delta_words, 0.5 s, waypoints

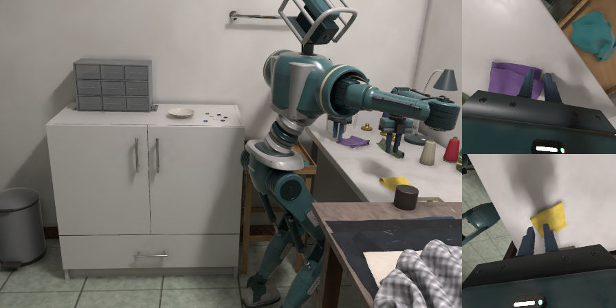R 633 525 1517, 0 100 0, 100 0 7, 19. L 545 621 1970, 0 100 0, -61 0 80, 21. Base. Camera 1416, 1 35 94, 100 -4 0

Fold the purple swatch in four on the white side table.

R right 0 L right 1 down 21 near 2 ccw 2 B500500500
